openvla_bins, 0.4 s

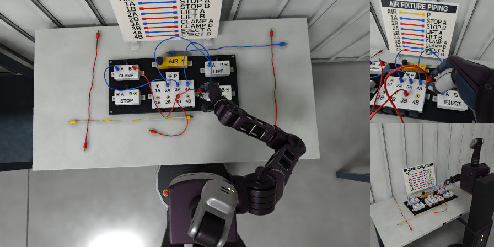R 62 -131 1084, -57 -3 82, 19 -98 10, 2, tips 13 28 104, 13 48 105, 6 38 53, -8 36 47, -18 35 43. Base. Camera 2113, -1 -11 -99

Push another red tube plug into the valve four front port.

103 125 170 129 108 135 0 128 128 128 128 128 128 128 128 128 128 128 128 128 128 128 128 128 128
